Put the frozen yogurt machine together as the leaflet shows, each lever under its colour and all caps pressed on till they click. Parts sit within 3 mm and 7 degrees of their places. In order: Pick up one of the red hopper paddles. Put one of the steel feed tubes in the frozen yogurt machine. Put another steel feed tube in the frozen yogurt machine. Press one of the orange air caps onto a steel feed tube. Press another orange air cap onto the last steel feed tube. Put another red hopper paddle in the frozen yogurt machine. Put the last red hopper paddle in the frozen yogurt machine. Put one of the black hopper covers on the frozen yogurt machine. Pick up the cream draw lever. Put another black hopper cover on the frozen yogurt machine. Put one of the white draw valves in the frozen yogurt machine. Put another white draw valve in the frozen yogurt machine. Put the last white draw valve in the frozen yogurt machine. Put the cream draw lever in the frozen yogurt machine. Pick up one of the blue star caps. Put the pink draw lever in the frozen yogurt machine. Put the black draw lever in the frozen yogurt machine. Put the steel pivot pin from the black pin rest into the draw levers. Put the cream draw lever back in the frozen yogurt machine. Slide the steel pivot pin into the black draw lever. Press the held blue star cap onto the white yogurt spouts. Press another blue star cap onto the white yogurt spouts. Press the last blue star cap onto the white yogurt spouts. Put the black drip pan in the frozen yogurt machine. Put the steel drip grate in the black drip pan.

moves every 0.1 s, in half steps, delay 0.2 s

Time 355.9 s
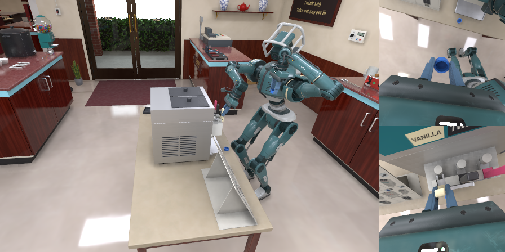C531 R557664557455589492485501599017e579610637 L621614538494600499485500599034e683597511

R491502498
R489500498
R490500499
R490500499
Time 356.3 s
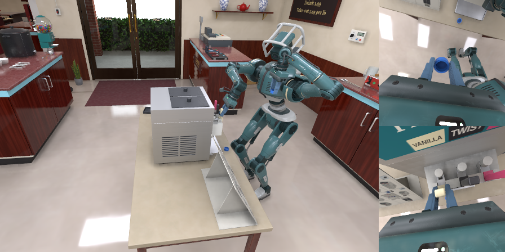C531 R554664557455589493486501599017e579611636 L621614538494600499485500599034e683597511

R490500499
hold
R498500499
hold
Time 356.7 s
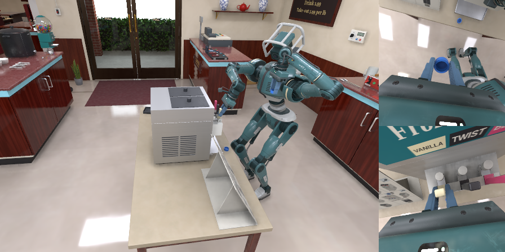C531 R553664557455589493486501599017e579611636 L621614538494600499485500599034e683597511

hold
R500500500500500500514
R500500500500500500512
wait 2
R500498500
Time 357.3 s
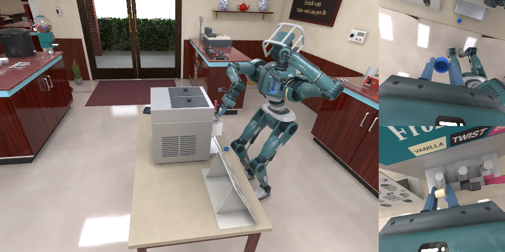C531 R553664556455589493486501599026e580611636 L621614538494600499485500599034e683597511

R504484501
R509466502
R512442505497504497500
R518418507491510495500
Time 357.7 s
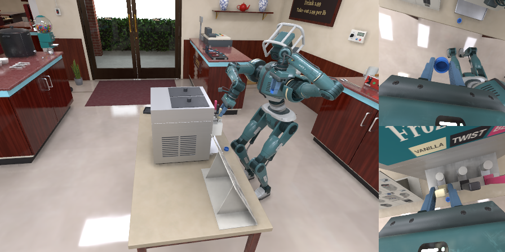C531 R553661557455589493486501599029e580609636 L621614538494600499485500599034e683597511

R521400513479522490500e496446529
R523390522471534485500e490442542
R520394535465540480500e479450558
R513408546464542477509e472462566
